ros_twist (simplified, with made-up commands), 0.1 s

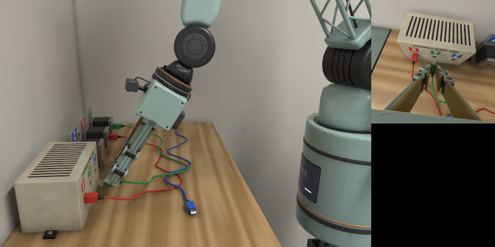R 692 175 74, 53 0 -85, 0 -100 0, 17. Base. Camera 598 881 413, -9 -95 -30, -100 9 0

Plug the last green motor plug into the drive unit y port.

twist: {linear: {x: 0.045, y: -0.001, z: 0.001}, angular: {x: 0.00, y: 0.00, z: 0.00}}
gripper: {position: 0.000}
cmd_vel: {linear: {x: 0.000, y: 0.000}, angular: {z: 0.00}}
